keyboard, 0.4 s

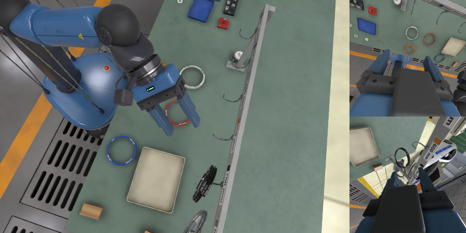R 37 440 141, 54 61 -58, 81 -57 14, 57. L 119 351 465, 0 100 0, -20 0 -98, 94. Camera 747, 5 94 34, 100 -5 0

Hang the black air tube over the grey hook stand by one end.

esc
